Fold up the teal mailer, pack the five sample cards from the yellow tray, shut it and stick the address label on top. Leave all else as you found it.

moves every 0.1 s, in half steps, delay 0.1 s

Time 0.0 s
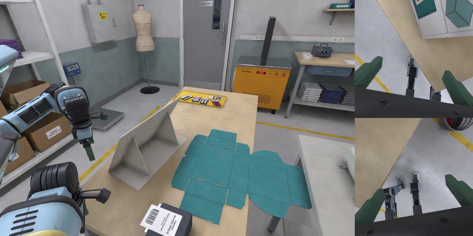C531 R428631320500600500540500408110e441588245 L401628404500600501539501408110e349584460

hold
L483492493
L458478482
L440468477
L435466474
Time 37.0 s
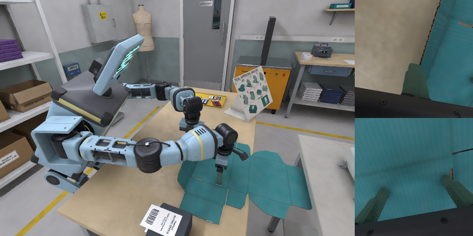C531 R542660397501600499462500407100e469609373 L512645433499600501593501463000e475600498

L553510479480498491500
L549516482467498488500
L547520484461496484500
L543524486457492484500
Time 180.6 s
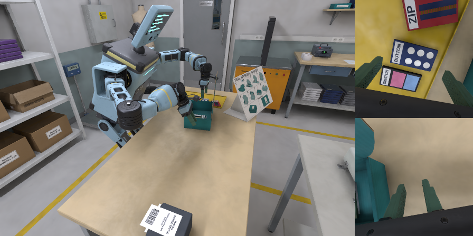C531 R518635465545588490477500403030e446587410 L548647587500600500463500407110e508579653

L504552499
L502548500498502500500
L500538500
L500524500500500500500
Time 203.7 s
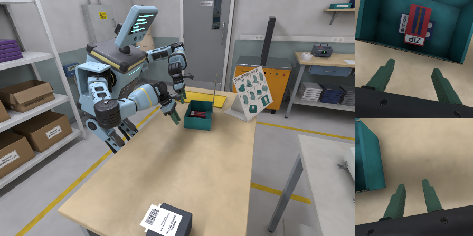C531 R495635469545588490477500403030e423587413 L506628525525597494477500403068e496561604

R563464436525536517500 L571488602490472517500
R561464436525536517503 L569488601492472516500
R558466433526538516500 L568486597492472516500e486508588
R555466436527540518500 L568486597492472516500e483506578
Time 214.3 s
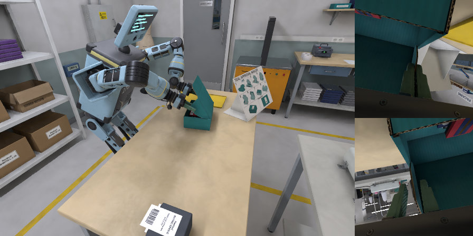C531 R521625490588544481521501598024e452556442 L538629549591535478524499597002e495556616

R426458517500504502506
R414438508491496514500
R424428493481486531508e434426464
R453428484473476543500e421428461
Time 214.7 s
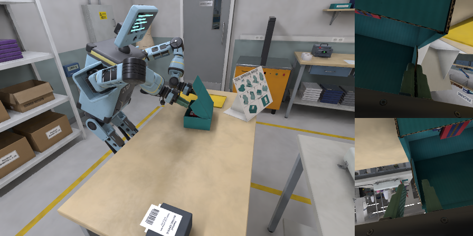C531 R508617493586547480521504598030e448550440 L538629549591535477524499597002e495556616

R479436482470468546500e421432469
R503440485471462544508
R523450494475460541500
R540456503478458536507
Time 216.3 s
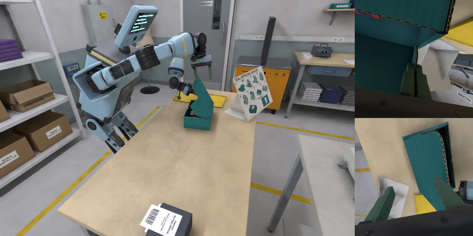C531 R534587512518598496405518527072e461547472 L538629549591535478524499597002e495556616

R472548504
R464536504502502500500
R463534509
R467540508
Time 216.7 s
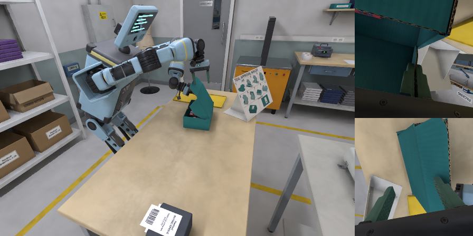C531 R530595515518598496405518524071e462549469 L538630549591535477524499597002e495557616

R476548504
R484552500500498502493
R493556497e504518491
R501556496499500502480
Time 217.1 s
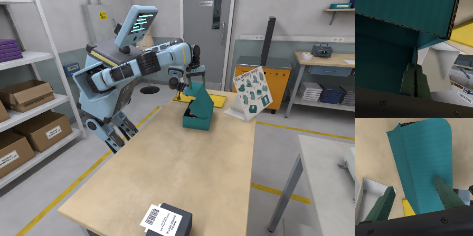C531 R525604517517598496405518524068e461552464 L537630549591535477525499597002e495557616

R507552496500500508500
R515548494503500514493
R517542494503500514500
R517540494500500508494
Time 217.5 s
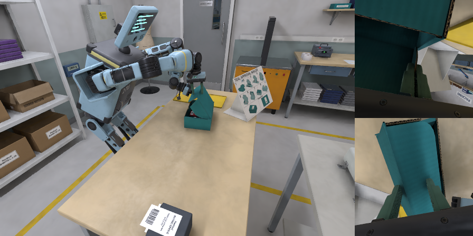C531 R526612517512599498404512524044e463556465 L538630549591536478524499597002e495557616

R513530495498500499500
R507524496498500492494
R507520496497500488500
R503520497497500488500
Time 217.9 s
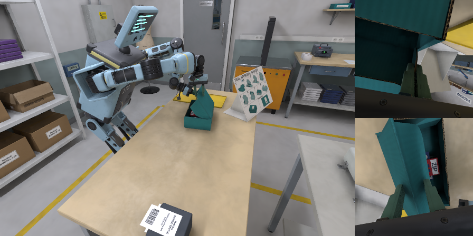C531 R529615516513599497404513524034e464558466 L538631549591536479524499597002e495557616

hold
R501516498
hold
R500514498
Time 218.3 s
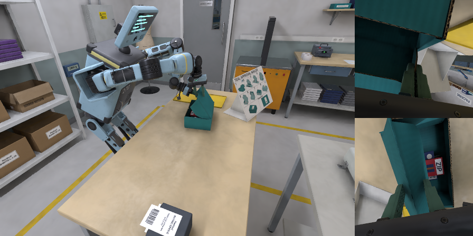C531 R530616516519598496405520524034e464558465 L538631549590537479523499597002e495557616

L502498500498500500510
R500510498 L502498500498500500507
R501504498500500500500 L498502500500500502505
R501500498
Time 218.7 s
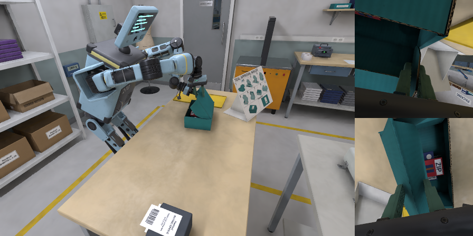C531 R530617516519598496405519523034e464558465 L538630549591537479523499597008e495557617

R501498498
R502496500 L475492506e497486503
R502498500500500498500 L446478515e494480508
R494506501498500490500 L435470530497502505500e490484544
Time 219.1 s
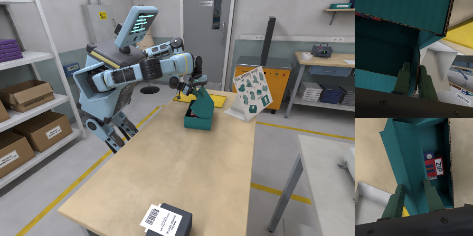C531 R530617516519598496405519523034e464558465 L536629550590537479523499597016e495556617

R486518503494498483500 L443468546496502509504e486492579
R482528504493498477500 L457474563494500520500e474500617
R485528506494500475500 L476476573493500530495e456506642
R487530505494500477500 L501488566495502540500e445512640
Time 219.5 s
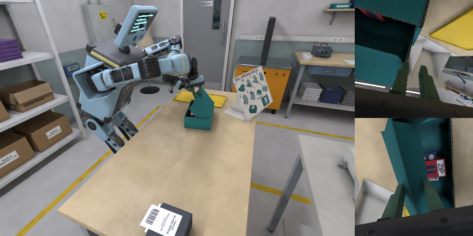C531 R528619516531595492408532522034e462556462 L524623559587544477524504597020e491553632

R491526504495500481500 L527490553499504548500e442508612
R490528502496498482500 L539494544502506553495e451510581
R492526500496498482500 L542490539504508550500e466512555
R494526499496500482500 L540490538503508549500e481516533
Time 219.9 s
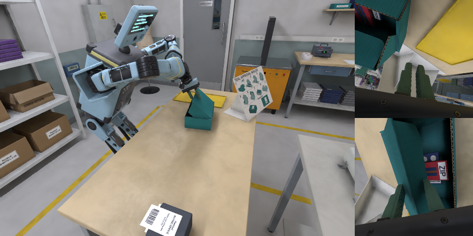C531 R525623517546588489414548520034e461555460 L528621572566570475523513597009e480555657

R494528501496500482500 L527492528500506537500e492514516
R494530501495500481500 L511498512
R494530499495500479500 L500500502501502504500
R494528499495500479500e507508513
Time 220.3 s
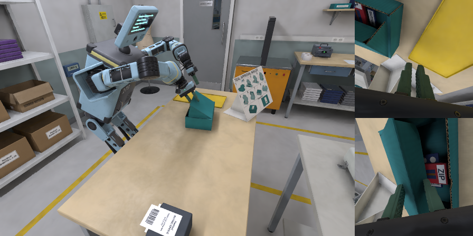C531 R524628518559580486423561518034e461556460 L533619578545585473523518596009e478558662

R492528500495500479500
R494528501493500479500
R496522501496500484500
R498510500
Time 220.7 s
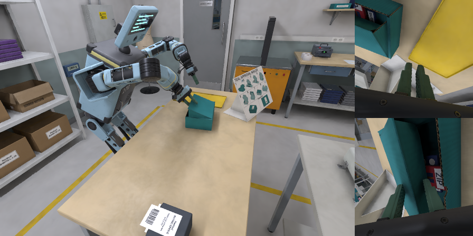C531 R523634518572568483434574516034e463558463 L533619578545585474523518596009e478558662

hold
hold
R510500498
R518498496499502504510
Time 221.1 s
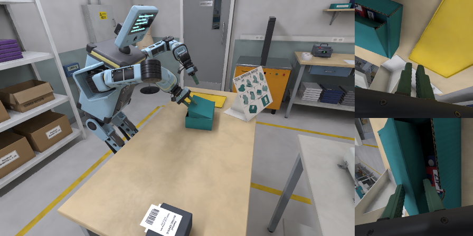C531 R522635518574565483437576515034e464560464 L533619578545585474523517596009e478558662

R508500498504502526500
R488500503512500551520
R481502505514500560500
R477504507514500558515
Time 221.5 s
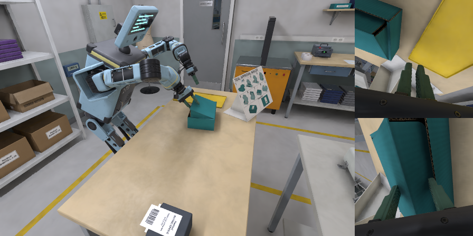C531 R523634518560579485424562518059e463558462 L533619578545585474523517596009e478558662

R477504507513500554500
R479506505512500551504
R481514505512500540500
R485520506507500531500
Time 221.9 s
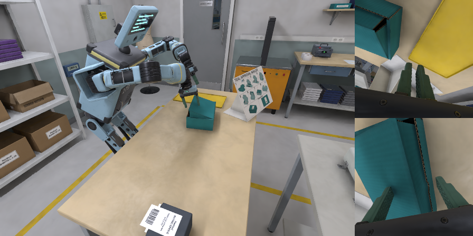C531 R518635519523597494406524523078e463561461 L533619578545585474523517596009e478558662

R490524502504500518500
R494522501
R498520499
R498516500
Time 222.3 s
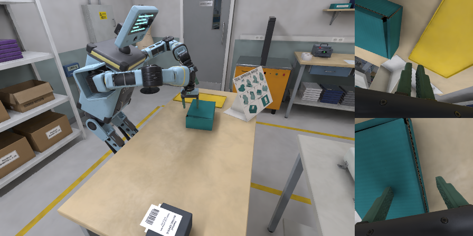C531 R516639520509600498403509523078e465566462 L533619578545585474523517596009e478558662

R500514500
R500512500
R500510500
hold
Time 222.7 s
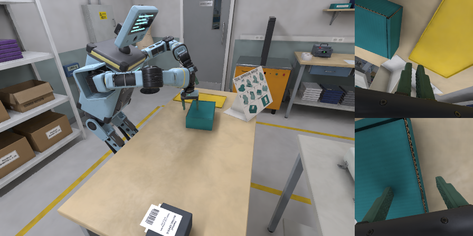C531 R516642520509600498403509523078e465568462 L533619578545585474523517596009e478558662

hold
R500456498
R500416498e489452498 Le500498500
R500430500
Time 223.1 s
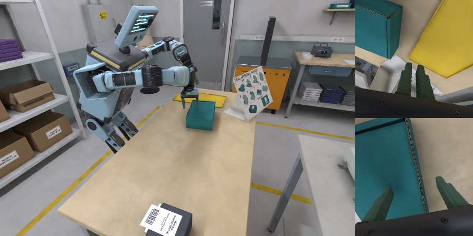C531 R516636520509600498403509523078e464566462 L533619578545585474523517596009e478558662

R499476502 L500500500
hold
R502500500
hold
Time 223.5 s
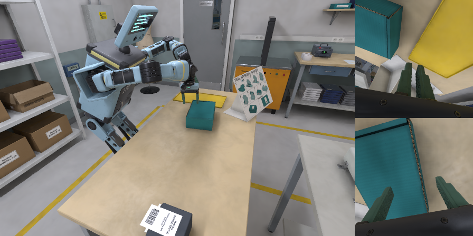C531 R516630520509600498403509523078e463561462 L533619578545585474523517596009e478558662

B502496497
B506490493
B510483488
B514477484
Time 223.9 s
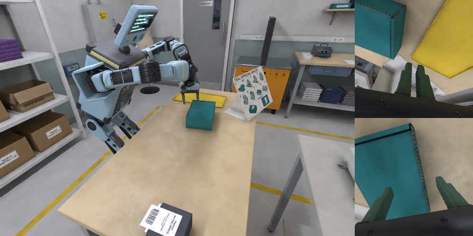C531 R516630516509600498404509525078e463561459 L534619573545585473524518595009e479558659

B517472480
B518468478
B519466476
B519466476
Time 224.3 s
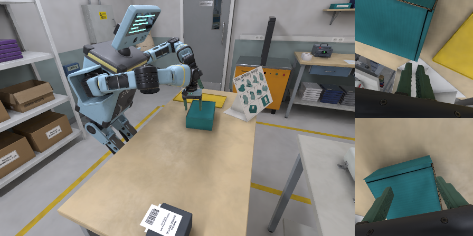C531 R518630493509600497405509531078e461561442 L540619550543585470530518594009e489558640

B519468477
B517470479
B515474481
B512480485
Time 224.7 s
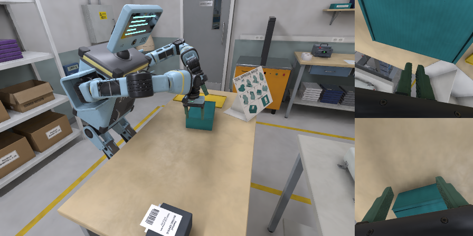C531 R518630468509600497408509537078e458561421 L544619523541585468536517592009e499558617

B508486490
R500500504498500501500 B504493495
hold
hold
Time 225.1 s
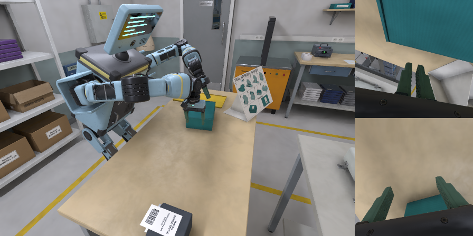C531 R517630459508600497409509539078e456561411 L544619513540585467539517591009e504558606

hold
hold
R501500497
hold
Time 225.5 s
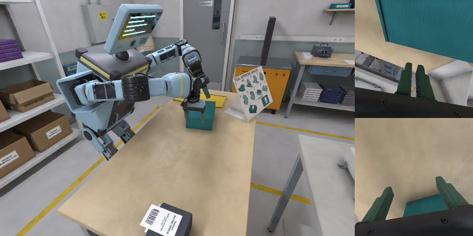C531 R517630460508600496409509539078e456561412 L544619514540585466539517590009e503558606

hold
hold
E491498
E468494
E435489
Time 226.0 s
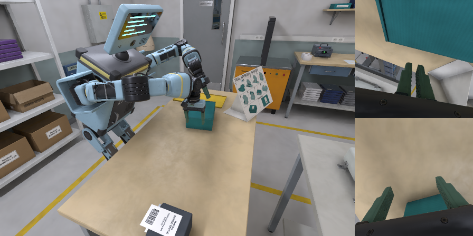C531 R517630460508600496409509539078e456561412 L544619514540585466539517590009e504558606

E402484
E377479
E366477
E370478
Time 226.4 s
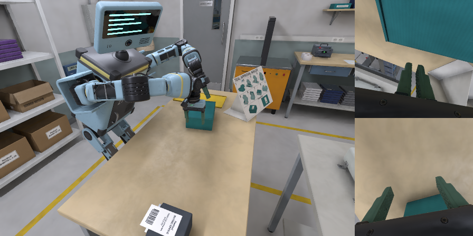C531 R517630460508600496409509539078e456561412 L544619514540585466539517590009e504558606

E389481
E419486
hold
hold
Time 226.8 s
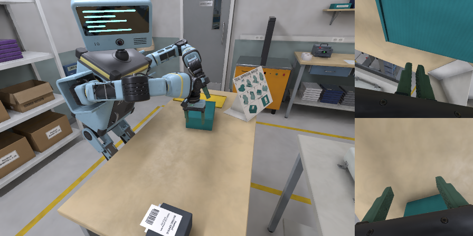C531 R517630460508600496409509539078e456561412 L544619514540585466539517590009e504558606

hold
hold
hold
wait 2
R469508458510510500497
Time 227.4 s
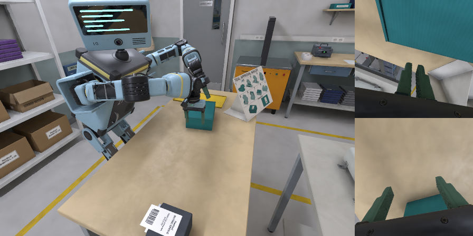C531 R517630460508600496409509539078e456561412 L544619514540585466539517590009e504558606

R435516417520520501495
R422520395526524502500
R423520400526524502500
R424520402526524502500e388526400
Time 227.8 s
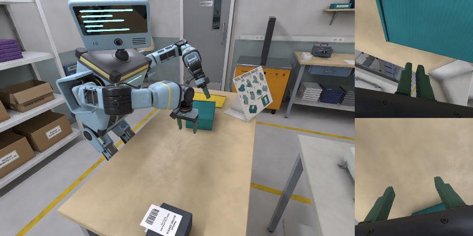C531 R505633442508599510415502553073e443563394 L544619514540585466539517590009e504558606

R426518403526524502495e382526415
R427516401524522502500e377528428
R425518400524522502500e376532442
R427520401524524502500e373536454
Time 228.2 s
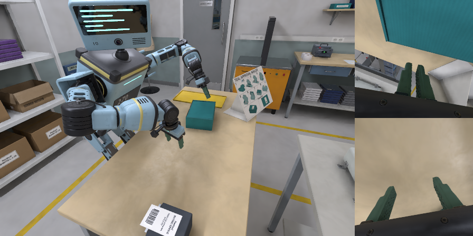C531 R488637421511596526425491566068e418569374 L544619514540585466539518590009e503558606

R429518401524524504495e378532469
R429514401526526502500 Le500496500
R431514402531530501494e389522490
R431518410542538506500
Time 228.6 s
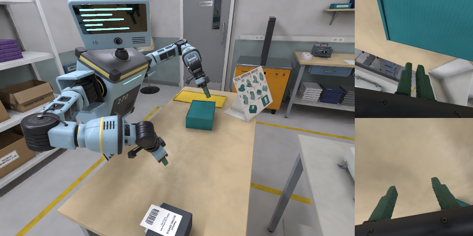C531 R472641400517589542439476576057e390576367 L544619514540585466539518590009e503557606

R445498417551548504494
R452500431554552505500
R465496440557554503495
R476494437557554503500
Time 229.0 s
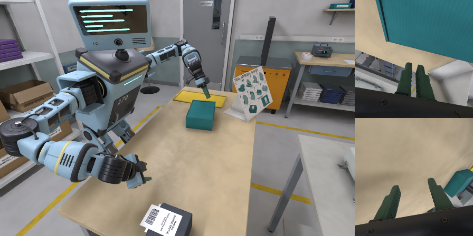C531 R460641383535569564468445577046e371581368 L544619514540585466539517590009e504558606

R480494426557554503494
R487494407557554503500
R494496388555554503495
R501498373553552502500
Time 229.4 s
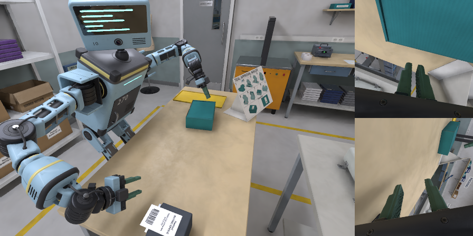C531 R456640365561540568497415553035e366584369 L544619514540585466539517590009e504558606

R504500369551548504495e559526495
R505500384543542502500
R505500400537536500500
R502502414533532501500
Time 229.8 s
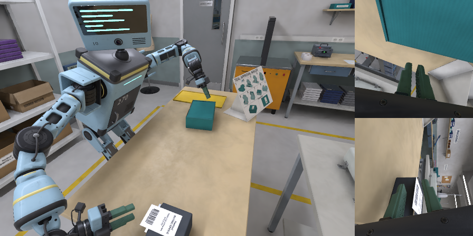C531 R456639338582520554510403520030e377590368 L544619514540585466539517590009e504558606

R504500448520520501500
R504500484
hold
hold
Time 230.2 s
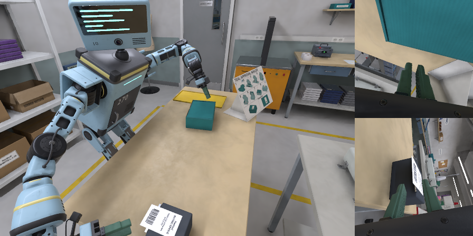C531 R456639329588514546512401506030e384597369 L544619514540585466539517590009e504558606

hold
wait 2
R500500502
hold
hold
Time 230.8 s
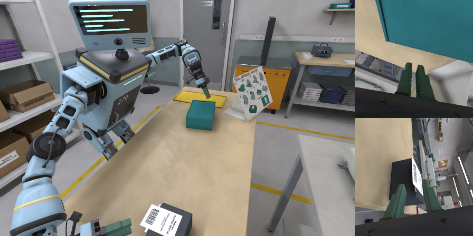C531 R456639329588514546512401506030e384597369 L544619514540585466539517590009e504558606

hold
R519504508
R535506518
R542506522
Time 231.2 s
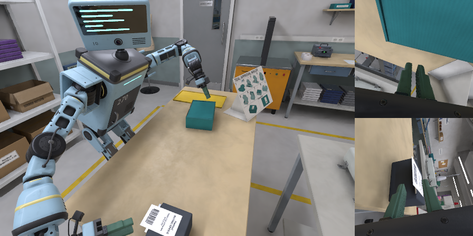C531 R459640331588514546512401506030e384596369 L544619514540585466539517590009e504558606

R540506522
R540506522
R537506519
R524504512
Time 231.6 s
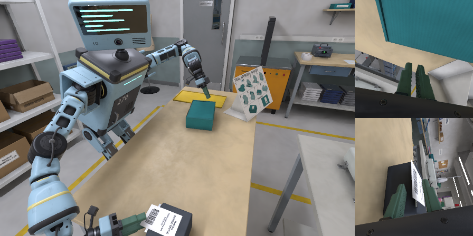C531 R468641335588514546512401506030e386596368 L544619514540585466539517590009e504558606

hold
hold
R498500500500500502470
hold
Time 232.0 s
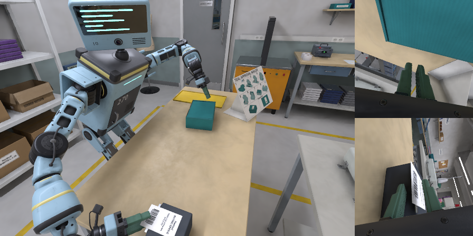C531 R470641336588514546512401506030e386596368 L544619514540585466539517590009e504558606

hold
hold
hold
hold
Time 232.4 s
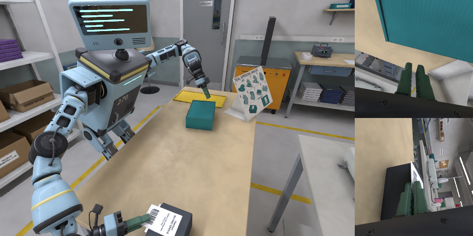C531 R469641336588514546512401507003e386596368 L544619514540585466539517590009e504558606

R500496500
R500490500
R500484500
R500474500
